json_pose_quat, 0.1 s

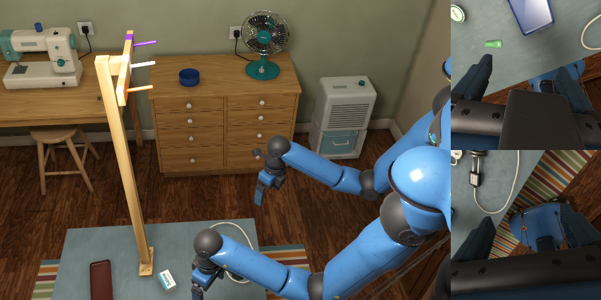R 499 -72 267, 7 5 -100, -15 -99 -6, 94. L 468 333 264, 1 0 -100, 0 -100 0, 94. Base. Camera 90 839 1402, 39 -61 -68, -84 -54 0
{"right": {"position": [0.499, -0.072, 0.267], "rotation": [0.026, -0.996, 0.075, -0.032], "gripper": 0.094}, "left": {"position": [0.468, 0.333, 0.264], "rotation": [0.002, -1.000, 0.000, -0.005], "gripper": 0.094}, "base": [0.000, 0.000, 0.000]}

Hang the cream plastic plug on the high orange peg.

{"right": {"position": [0.499, -0.068, 0.268], "rotation": [0.024, -0.996, 0.075, -0.032]}, "left": {"position": [0.468, 0.337, 0.263], "rotation": [-0.001, -1.000, 0.000, -0.005]}, "base": [0.015, -0.002, 0.013]}
